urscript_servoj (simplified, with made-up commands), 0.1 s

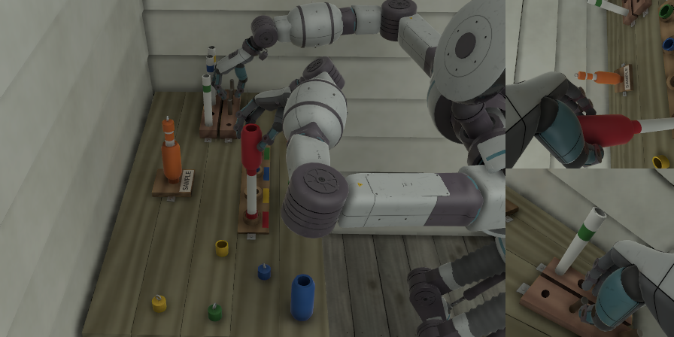R joints -44 102 75 89 84 -50 13, 782 -603 122, 0 -1 -100, 100 1 0, 26, tips 21 35 153, 33 81 155, 9 81 154. L joints 135 21 -85 120 48 -97 34, 684 -79 291, 49 48 -73, -70 71 0, 49, tips 22 -22 153, 34 -91 155, 9 -91 154. Torso joints 309. Base. Camera 626 1314 1240, 3 -80 -60, -100 -4 0
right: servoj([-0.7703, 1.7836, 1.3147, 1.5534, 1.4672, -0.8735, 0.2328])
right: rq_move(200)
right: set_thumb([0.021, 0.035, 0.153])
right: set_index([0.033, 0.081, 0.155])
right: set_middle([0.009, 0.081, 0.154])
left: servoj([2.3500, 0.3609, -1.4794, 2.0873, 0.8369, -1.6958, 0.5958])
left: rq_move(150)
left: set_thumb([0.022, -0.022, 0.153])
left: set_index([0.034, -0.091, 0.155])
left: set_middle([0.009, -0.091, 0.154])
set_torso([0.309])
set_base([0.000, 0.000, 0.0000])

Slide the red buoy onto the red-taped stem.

right: servoj([-0.7667, 1.7837, 1.3106, 1.5537, 1.4674, -0.8710, 0.2336])
right: set_index([0.034, 0.081, 0.154])
left: servoj([2.3027, 0.3637, -1.5254, 2.1066, 0.7700, -1.6809, 0.6287])
left: rq_move(182)
left: set_thumb([0.023, -0.037, 0.150])
left: set_index([0.033, -0.083, 0.154])
left: set_middle([0.009, -0.084, 0.153])
set_torso([0.310])
set_base([0.000, 0.000, -0.0001])
